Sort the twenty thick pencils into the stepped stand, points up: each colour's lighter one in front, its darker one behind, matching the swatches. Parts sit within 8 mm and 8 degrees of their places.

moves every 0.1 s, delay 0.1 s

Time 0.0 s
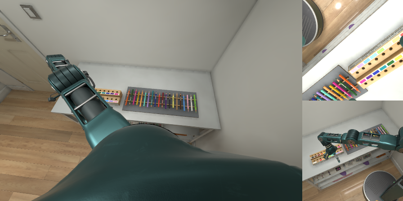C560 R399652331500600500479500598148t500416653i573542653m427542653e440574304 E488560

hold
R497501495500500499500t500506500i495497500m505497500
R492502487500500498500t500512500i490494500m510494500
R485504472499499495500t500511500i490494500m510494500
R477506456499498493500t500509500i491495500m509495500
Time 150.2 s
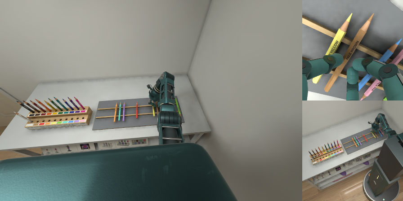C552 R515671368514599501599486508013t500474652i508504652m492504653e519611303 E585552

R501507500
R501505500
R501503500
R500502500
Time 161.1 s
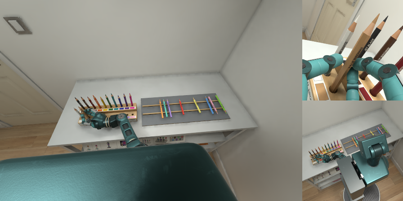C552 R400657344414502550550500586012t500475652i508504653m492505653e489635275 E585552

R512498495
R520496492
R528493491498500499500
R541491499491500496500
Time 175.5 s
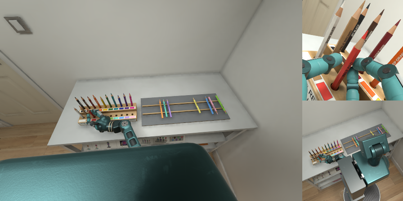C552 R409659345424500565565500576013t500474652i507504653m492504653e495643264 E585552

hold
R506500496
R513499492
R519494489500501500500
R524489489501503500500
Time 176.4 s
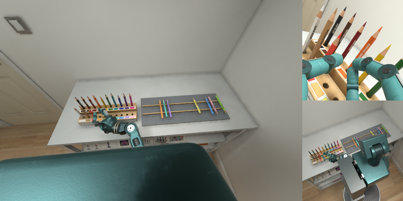C552 R425649343434500575575495566012t500474652i507504653m492505653e504649252 E585552

R539459514503517496500
R544458516502517496500
R548461519499516495500
R550466523495515494500
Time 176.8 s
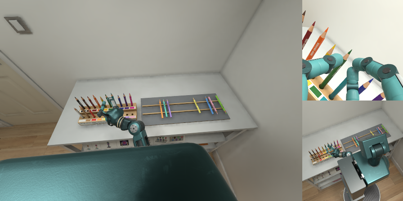C552 R447629351457503590589487543012t500474652i507504653m492505653e508650249 E585552

R552473527490514494500
R554481531485512494500
R555494532479510493500
R556506531474510492500
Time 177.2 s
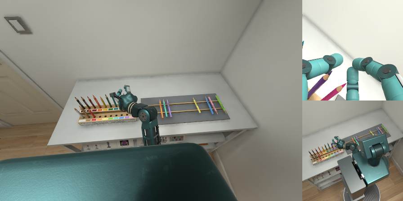C552 R471622364475527593594486530012t500474652i507504653m492505653e510645265 E585552

R553519527470510492500
R548528522468510492500
R542533516467510492500
R536533511468510493500
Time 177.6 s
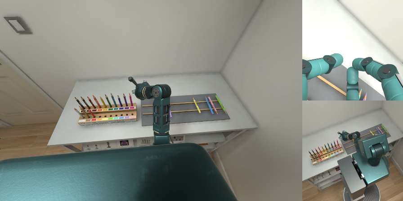C552 R493634373493569572597486522012t500474652i507504653m492505653e514634284 E585552

R532531506471509494500
R528529503474508495500
R526526501477508496500
R524523498479507497500
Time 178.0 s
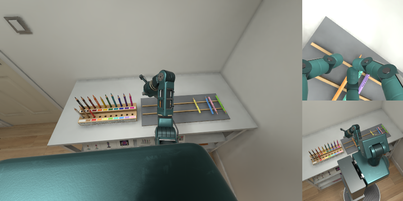C552 R506647374505590543598487516012t500474652i507504653m492505653e517625293 E585552

R523522495480507497500
R523522494481507497500
R521522492484506498500
R518521491486505499500
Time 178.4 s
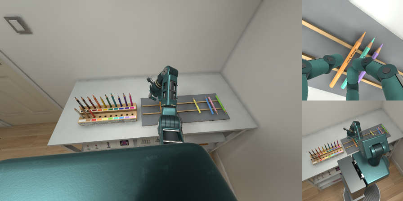C552 R517658370513599510599487509012t500474652i507504653m492505653e521613302 E585552

R512521494491503499500
R506518497497501499500
R503511498
hold
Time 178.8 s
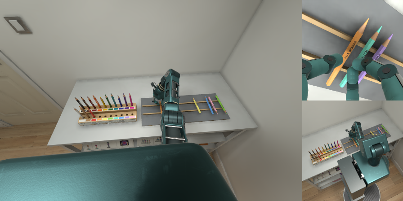C552 R521666368514599501599486507012t500474652i507504653m492505653e523611303 E585552

R500501500500500500500
hold
hold
R499505501
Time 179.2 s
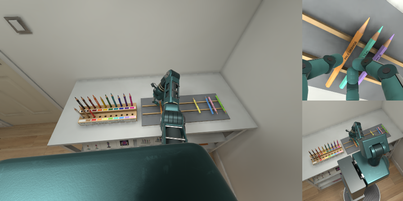C552 R521666368514599501599486507012t500474652i507504653m492505653e523610303 E585552

R500511502
R501514502
R502514501
R502511500
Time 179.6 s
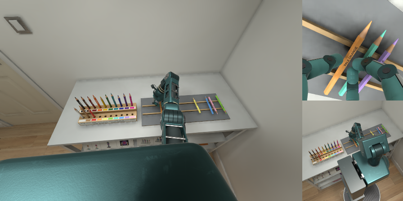C552 R521672369514599501599486507012t500474652i507504653m492505653e523609304 E585552

R501508500
R501505500
R501503500
hold
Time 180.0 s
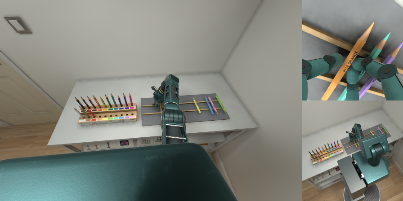C552 R522674369514599501599486507012t500474652i507504653m492505653e523609304 E585552

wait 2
Rt500506501
Rt500506501
Rt500505500
Rt500504499
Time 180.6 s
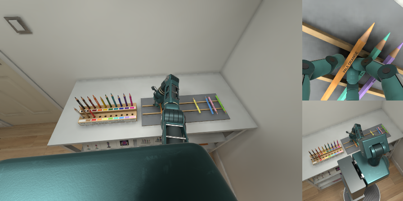C552 R522674369514599501599486507010t500478654i508504653m492505653e523609304 E585552

Rt500505498i499500499
Rt500507496i499499498m502499499
Rt500507496m503498499
Rt500506496i498499498
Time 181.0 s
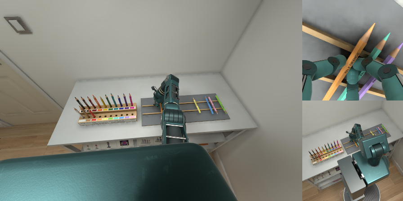C552 R522675369514599501599486507008t500481652i508505652m492505653e523609304 E585552

Rm504498498
hold
hold
R499492500
